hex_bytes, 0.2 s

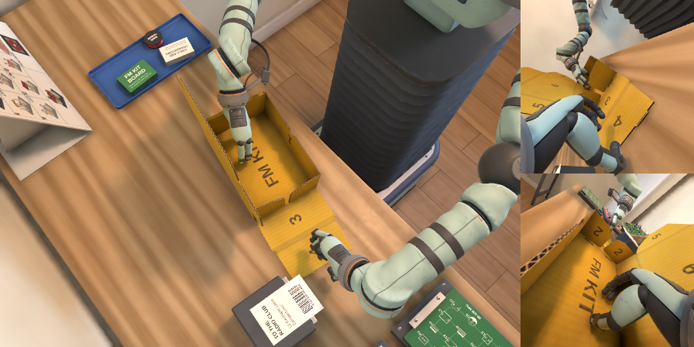R -52 961 475, -4 99 -11, 16 -10 -98, 34, tips 12 16 105, 18 63 105, 3 63 105. L 111 953 222, -25 97 0, 49 12 -86, 28, tips 13 -11 91, 13 -67 91, 5 -36 62. Base. Camera 979, -1 92 40, 100 1 0

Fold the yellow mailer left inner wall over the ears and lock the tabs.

8008008008008008008CC800800800800800800800800800800800800800800800A62800800800800800800800800800800800800
